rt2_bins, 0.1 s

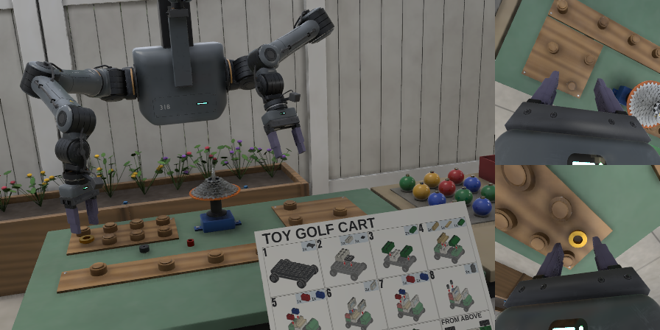R 576 -346 52, 0 0 -100, 77 -64 0, 56. L 557 246 182, 47 12 -88, 26 -97 0, 68. Base. Camera 1991 -169 581, -94 19 -28, 21 97 -6

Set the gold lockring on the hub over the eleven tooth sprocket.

0 128 128 126 128 128 128 102 128 128 128 128 128 128 70 128 128 128
